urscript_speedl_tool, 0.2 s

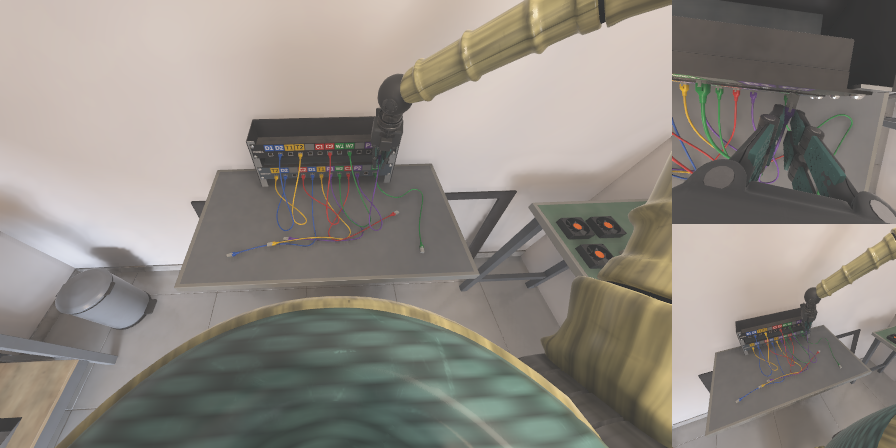R 141 500 625, -1 98 21, 99 3 -13, 11. Base. Head -3 54. Camera 675, 0 81 59, 100 0 0

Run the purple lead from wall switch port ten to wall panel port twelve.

speedl(in_tool([0.012, -0.005, 0.001, 0.00, 0.00, 0.00]), a=5)
rq_move(254)
set_base([0.000, 0.000, 0.00])
set_head([0.00, 0.00])
